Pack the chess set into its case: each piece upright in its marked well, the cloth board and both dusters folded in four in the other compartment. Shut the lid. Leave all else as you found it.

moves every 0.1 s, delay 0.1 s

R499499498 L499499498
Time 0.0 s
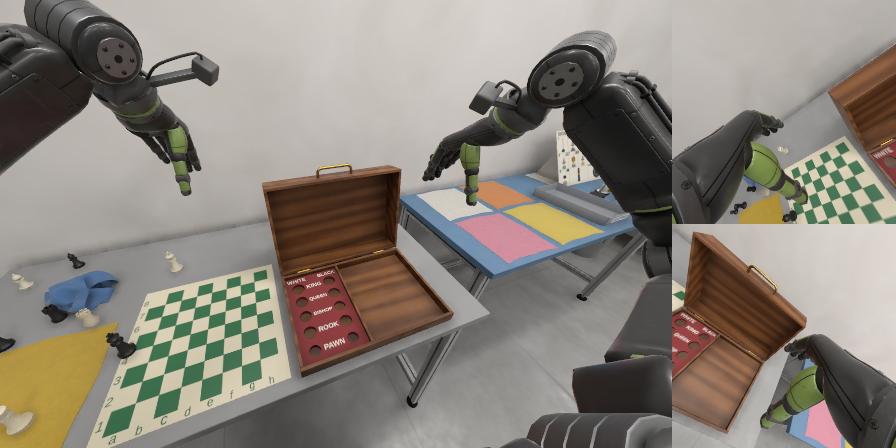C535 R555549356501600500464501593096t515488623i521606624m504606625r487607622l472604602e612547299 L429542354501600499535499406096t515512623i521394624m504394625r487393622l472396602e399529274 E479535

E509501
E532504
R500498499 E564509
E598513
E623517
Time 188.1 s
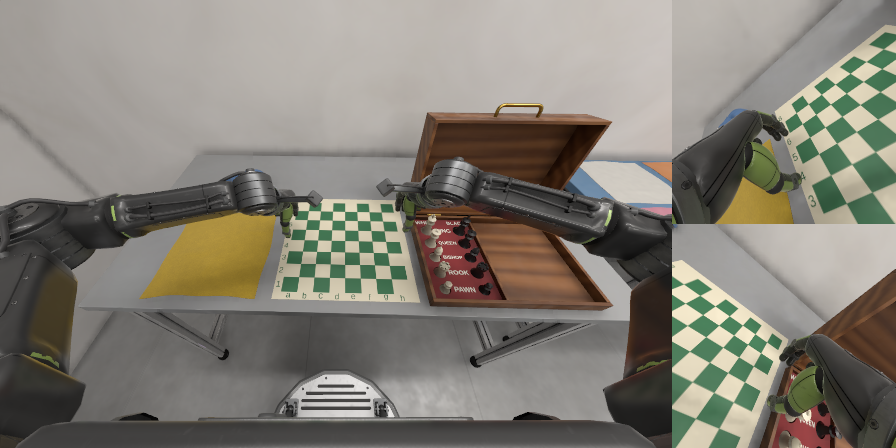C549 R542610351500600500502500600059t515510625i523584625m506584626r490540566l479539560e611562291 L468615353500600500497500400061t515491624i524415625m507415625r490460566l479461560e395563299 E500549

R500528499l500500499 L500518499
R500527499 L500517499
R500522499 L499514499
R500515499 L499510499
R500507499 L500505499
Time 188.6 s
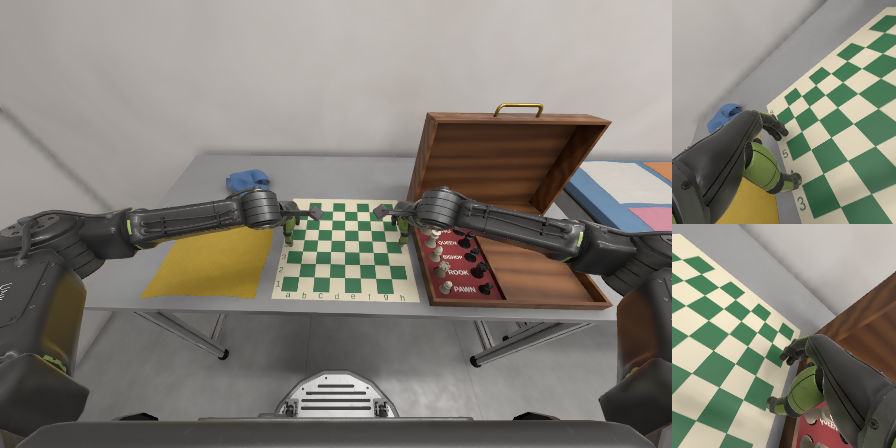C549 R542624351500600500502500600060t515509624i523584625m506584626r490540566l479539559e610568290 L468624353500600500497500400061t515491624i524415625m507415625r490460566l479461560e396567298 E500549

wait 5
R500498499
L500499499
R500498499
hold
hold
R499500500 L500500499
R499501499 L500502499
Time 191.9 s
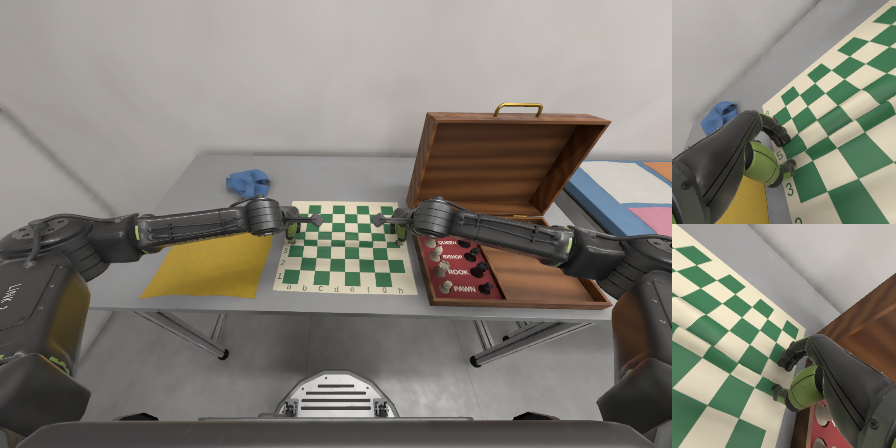C549 R542628351500600500502500600028t516527623i523571625m506571625r490540560l479540554e609569290 L468628354501600501497501400029t516472623i523429625m506428624r490460559l479460553e396568299 E500549

Rt500490501i500506501m500506501 Lt499511502i501494501m500495501r500500504l501502503
Rt500489501i500507501m500507501r499501504l500499505 Lt500511501i501494500m500494500l500501505
Rt499491501m500506500r499501504 Lt500511501i500495500m500495500r500500502
Rt499493501i500504500m500505500 Lt500510500r500500502l500500503
Rt500493500r500500502l500500501 Li500499500r500500502
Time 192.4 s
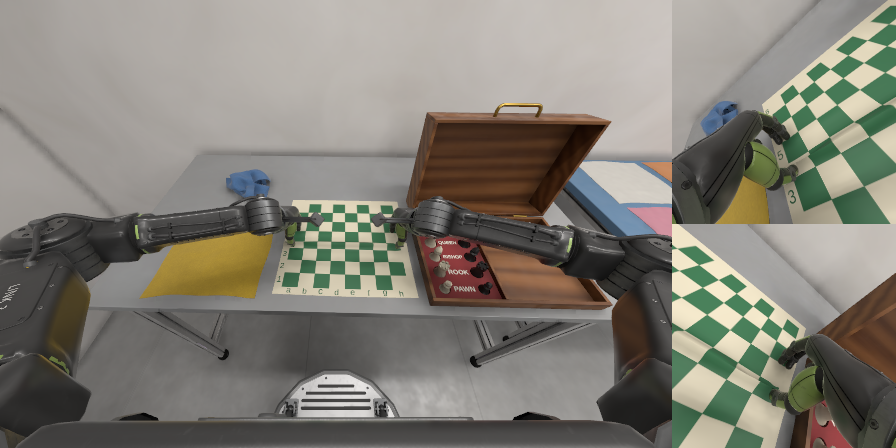C549 R542628351500600500502500600045t515518624i523577626m506578625r490541565l478539559e609569290 L468628354500600500497500400044t515481624i524422625m506422625r490460563l479461558e396568299 E500549

Rm500501500 Lt500507500r500500502
Rt500496500i500499500m500499500 Lr500500502
Rt500505500i500498500m500498500 Lt500496500i500502500m500502500
Rt501517498i500493499m500493499r500500498l501501498 Lt501483499i499507500m500507499r500500498l500499498
Rt502527495i499488498m500489497r500500497 Lt502473495i499512498m499511497l501500497
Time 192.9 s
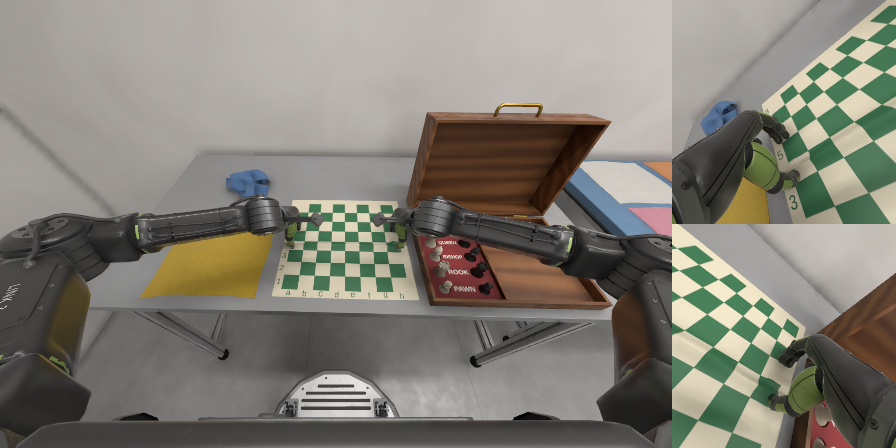C549 R542628351500600500502500600047t515515624i523578626m506578625r490540566l478539559e609569290 L468628354500600500497500400048t515485624i524423625m506423625r490460566l479461560e396568299 E500549

Rt502527494i499487498m500488497r500500497l501501497 Lt502473494i499513498m499512497r500500497l501500497
Rt501515496i499490498m500491498r500500497 Lt501485496i500510498m500509498r500500497l501500497
Rt500502500i500496499m500496500r500500497l500500498 Lt500499501i500504500m500504501
Rt499494503i501499501m500499502r500500497l500500498 Lt499506503r499500497l500500498
Rt499493503 Lt499507503i500499501m500499501l500500498
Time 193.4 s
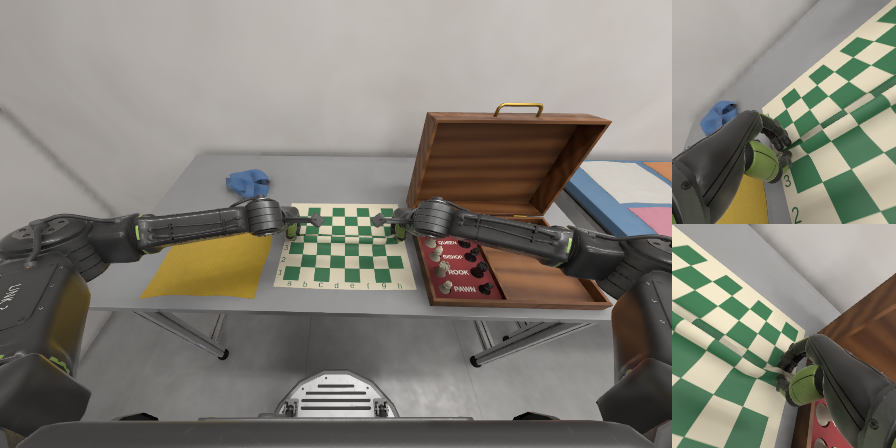C549 R542628351500600500502500600007t517542620i523563623m506564622r490541561l479540555e609569290 L468628354500600500497500400007t516459620i523437623m506437623r491460561l479461555e396568299 E500549

Rt499492502i500502501m500502501r500501500l501500500 Lt499507502i500497501m500497501r499500500l501500500
Rt499489502i500506501m500505501r500500503l500500502 Lt499511503i501494502m501494502r500500502l500500502
Rt499487502i501508501m500506501r500500504 Lt500513503i501492502m501493502r500499505l500500505
Rt500489502i501507501m500505501r500499505 Lt500512502i501493501m500494501
Rt500492501i501506501m500504501r500500502l500500502 Lt500511501i500495501r500499503
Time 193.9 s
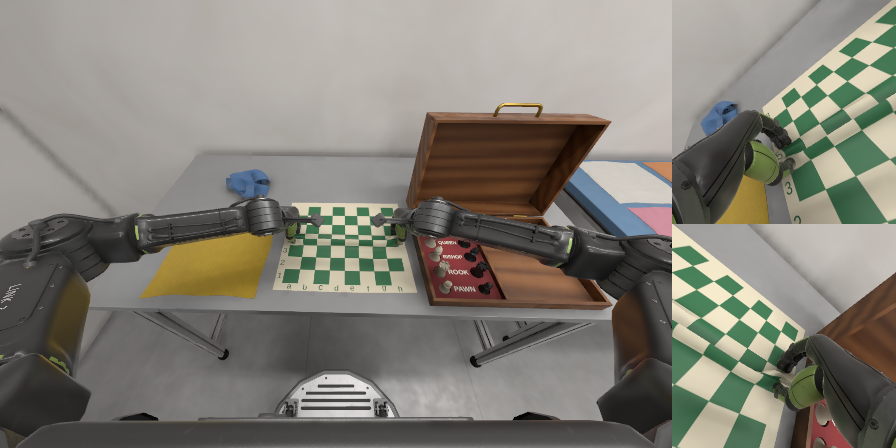C549 R542628351500600500503500600027t515527623i523569625m506570625r490540563l478540556e609569290 L468628354500600501497501400026t515471624i524431625m507430625r490460563l479461558e396568299 E500549

Rt500493501m500503501r500500502 Lt500510500i500497500m500499500r500500502l500500501
Rl500500502 Lt500508501
Rt500498500l501499502 Lt500503501i500499500
Rt501509499i499496499m500496499r500500499l501499501 Lt500491499i500504499m500503499r500500499
Rt502519496i499491498m500492497r500500497l501500498 Lt501481496i499510499m500508498r500500497l501500498
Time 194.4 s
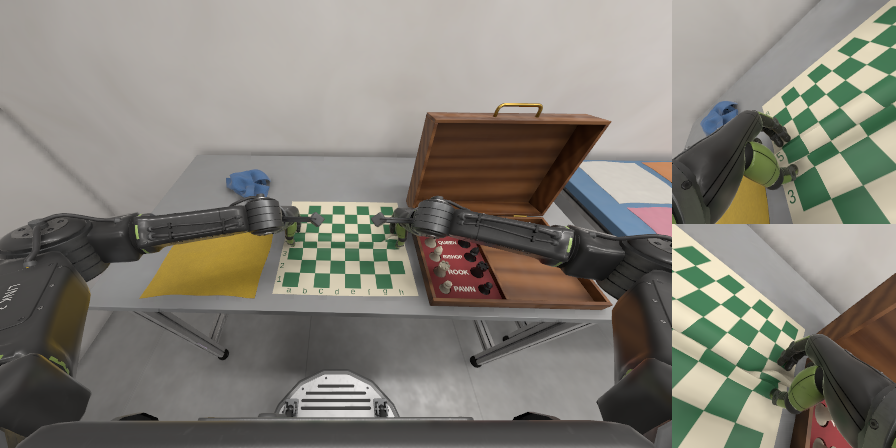C549 R542628351500600500502500600034t515523624i524572625m506572625r490540566l479539559e609569290 L468628354500600500497500400034t515478624i524429625m506429625r490459566l478461559e396568299 E500549

Rt503527492i499487497m499488496 Lt503472492i499514497m499512496
Rt502522493i499489498m499489497r500500497l501500497 Lt502478492i499511497m499510496r500500497l501500497
Rt501511496r500500497l500500498 Lt501489496i499507498m500506498r500500497
Rt499500501i500497500m500497500r500500497l500500498 Lt499502502i500501500m500501501l501500498
Rt499497502i500498500m500499501r500500497l500500498 Lt499507504i500499501m500498502r500500497l500500498
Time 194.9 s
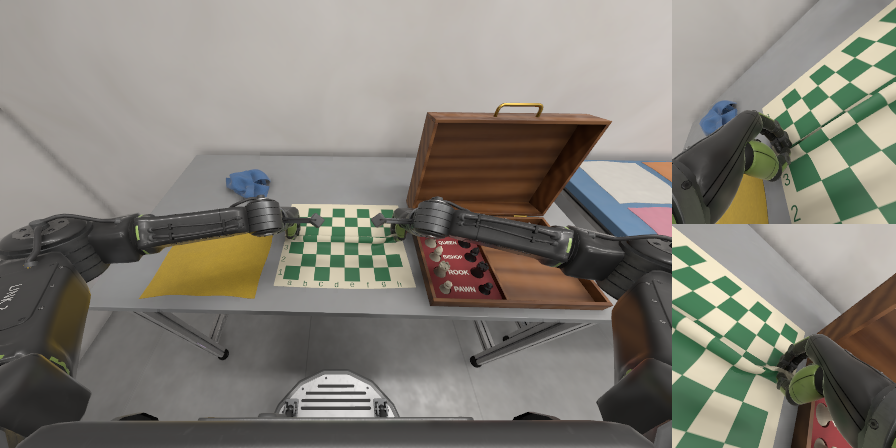C549 R542628351500600500502500600000t517545619i523561623m506560622r490540561l479540555e609569290 L468628353500600500497500400000t517453618i523441623m506441621r490460561l479461556e396568299 E500549

Rt499496502i500499500r500500499 Lt499508504l500500498
Rt499492503i500502501m500502501r500500502l500500502 Lt499507503i501499502m500498502r500499497l500500498
Rt499487504i501503502m501504502r499502505l500499506 Ll500499498
Ri501504502r499501505 L500500499t500502501m500500501
Rt500499501i501503501m500501501 Lt501496499i500501500m500503499r499499499l500499499
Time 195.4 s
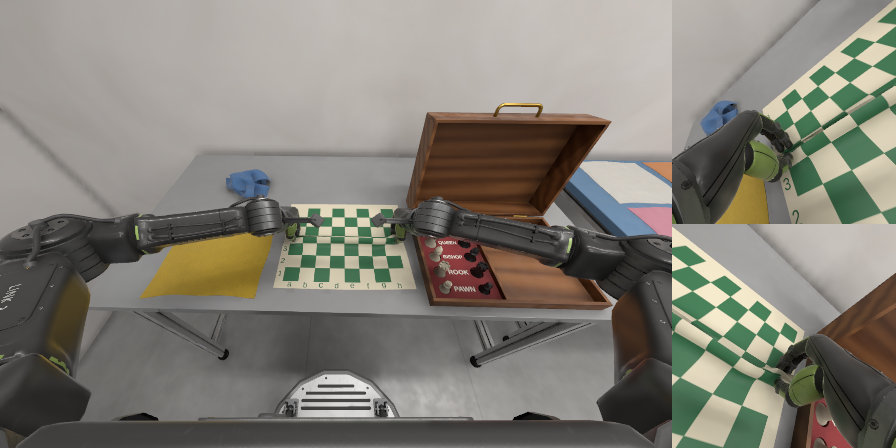C549 R542628351500600500502500600014t515533623i523561625m506563625r490541564l479539559e609569290 L468628354500600500497500400006t515461622i523442624m506439624r490459558l479460552e396568299 E500549

Rt501512497i499497499m500495498r500500499l500501499 Lt501491497i499504499m500506498l500499499
Rt502520493i499493497m499491496r500500497l501500497 Lr500499499l500499499
Rt502517494i499492498m500492497l501501497 Lt500496499i500502500m500502500r500499499
Rt501515493i499492497m500492497r500500497l501501497 Lt501490497i499505499m500504499
Rt502517493i499491497r500500497 Lt502487495i499507498m500506498
